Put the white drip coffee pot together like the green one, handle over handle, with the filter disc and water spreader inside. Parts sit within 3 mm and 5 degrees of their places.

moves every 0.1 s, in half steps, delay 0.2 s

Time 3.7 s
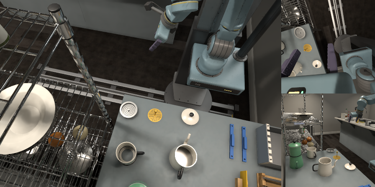C563 R513641398461591517529495596072e601582433

hold
R500504500
R500512500e500512500
R500524500e500526500
R500534500e500538500
R500542500e500542500
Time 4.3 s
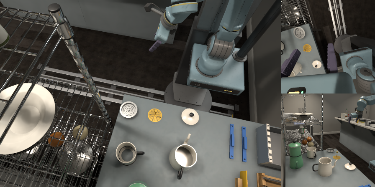C563 R513644398461591517529495596072e601585433

R500552500e498542499
R500552500e498540499
R500542500e500540500
R500540500e500542500
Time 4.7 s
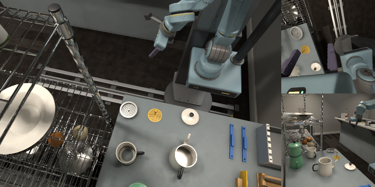C563 R513655398461591517529495596072e601594432

R500540500e500542500
R500542500e500542500
R500542500e500542500
R500540500e500542500
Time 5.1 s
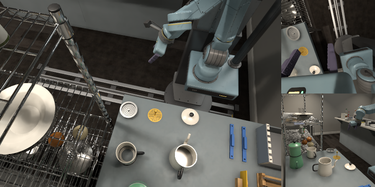C563 R513663398461591517529495596072e601601432

R500540500e500542500
R500538500e500540500
R500538500e500540500
R500542500e500540500
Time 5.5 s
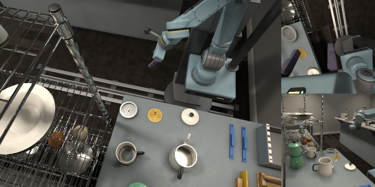C563 R513673398461591517529495596072e601612432

R500540500e500540500
R500538500e500540500
R500536500e502540501
R500530500e500542503
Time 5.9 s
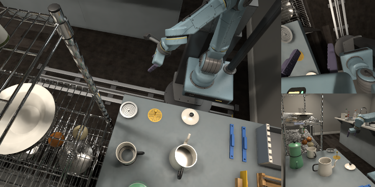C563 R513681398461591517529495596072e601619432

R500518500e500530503
hold
hold
hold
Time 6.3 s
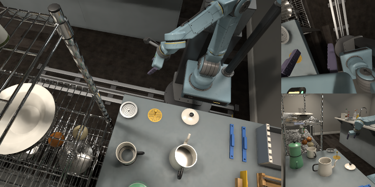C563 R513686398461591517529495596072e601627433

hold
hold
R494494492500496506460
R485486480501492514460
R476478467503488524460
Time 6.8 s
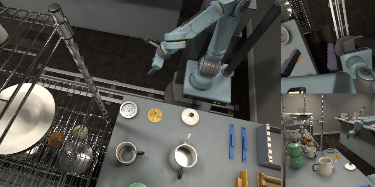C563 R513686398461591517529495596072e601627433

R468470457504486529465
R466466453504484532500
R466464453503482534500
R467466452503480534500
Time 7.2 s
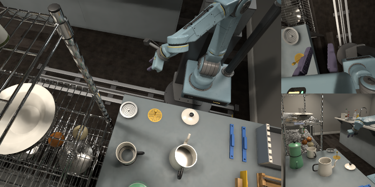C563 R507680390443581514521497598024e601627431

R469466450504480532500
R471466447503480531500
R470466446501478533500
R472468443501476530500
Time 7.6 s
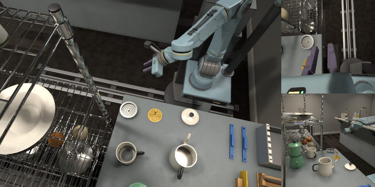C563 R500672379424564507507497600023e601627427

R475470440502476528500
R477470437501474527500
R480472434499472526500
R483474433501470524500
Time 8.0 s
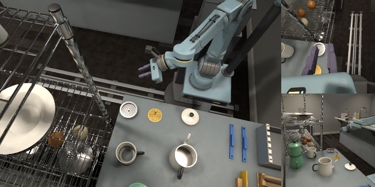C563 R494665366411546493490496599023e600626422

R484478432502468523500
R488482430502468520500
R491486433500468516500
R495492446501474511500
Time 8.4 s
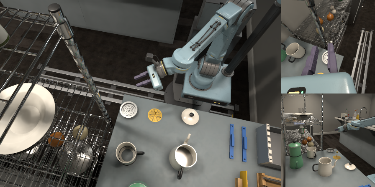C563 R491660353408531475471492595023e598626418

R497494461501480508500
R497494466500482506500
R499498467500484506500
R499498476502488504500
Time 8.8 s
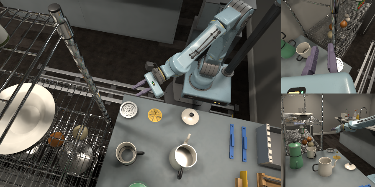C563 R490658340413523456452487587023e596627411

R502498486500492503500
R501498490499494502500
R501500490500496500500
R499500492500496500500
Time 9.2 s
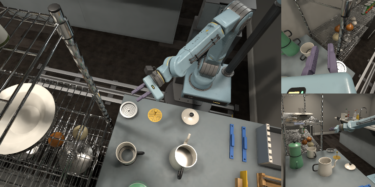C563 R489658335417521449446485583023e595627409

R501500493502496501500
R499502492502496501500
R502502488500494500500e490502502
R499502492500496500500e489502507
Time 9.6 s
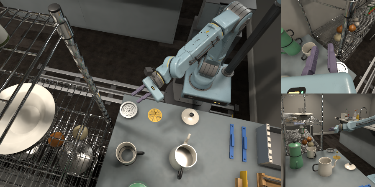C563 R489658334418521447444484581023e595627408

R500498494500496500500e489500509
R501498490500494503500e489500507
R501500490502494501500e488500505
R502504488502494501500e488502505
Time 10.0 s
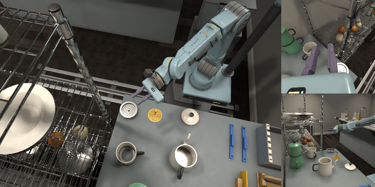C563 R489658332420521444441483579023e592628409

R502502488e488502505
R501502490500496500500e486502507
R501498493500494500500e487500510
R501498490500494500500e481502513
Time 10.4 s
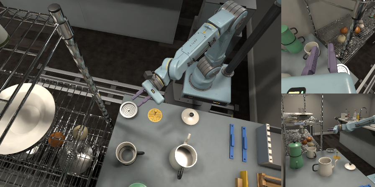C563 R489658330421521442438482577023e590628410

R501500483502490501500e473504517
R501502480502488501500e467504517
R502502478502488501500e466506516
R501502477502488501500
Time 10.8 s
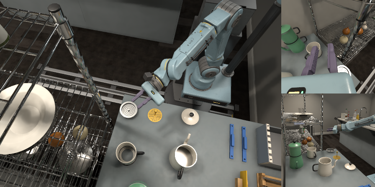C563 R489658327425521437434481573023e584628414

R501502477502488501500
R503504471502484501500
R505510457504474501500
R504516446506466500500
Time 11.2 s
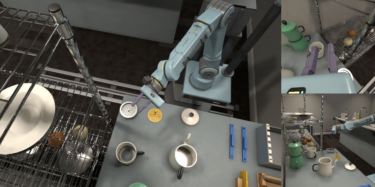C563 R490659323430521432429480567023e579630416

R505520444507462498500
R508524447511462496500
R507528451512464495500e432534490
R509532452512464495500e446530478
